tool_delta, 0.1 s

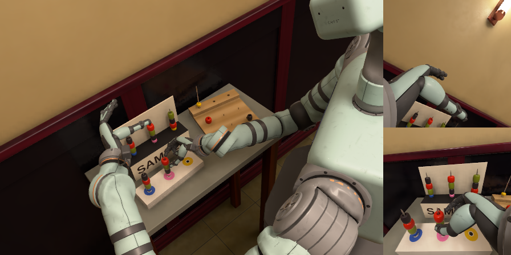R -171 854 683, -70 66 -28, -37 0 93, 22, tips 13 16 104, 13 63 105, 5 37 61. L -211 560 594, 54 4 84, 82 19 -54, 81, tips 13 10 103, 18 -89 104, 3 -89 105. Camera 962, -9 72 69, 99 12 0

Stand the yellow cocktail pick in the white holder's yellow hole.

R482513472496501503501t500500500i500500500m500500500 L500500500500500500500
